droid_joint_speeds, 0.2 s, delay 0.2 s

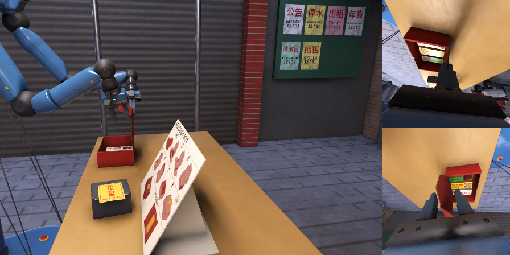R joints 6 19 101 25 -109 -85, 569 -175 244, 19 38 -91, -98 4 -19, 44. L joints 8 30 71 33 -104 -91, 608 170 192, 0 -53 -85, 100 -1 0, 2. Torso joints 766. Base. Camera 637 -1332 502, 19 95 -26, 98 -19 1

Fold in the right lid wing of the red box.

[0.03, 0.28, -0.58, 0.17, 0.03, -0.07, 0.54, 0.00, 0.00, -0.01, 0.00, 0.00, 0.00, 1.00, 0.000, 0.000, 0.000, 0.00]
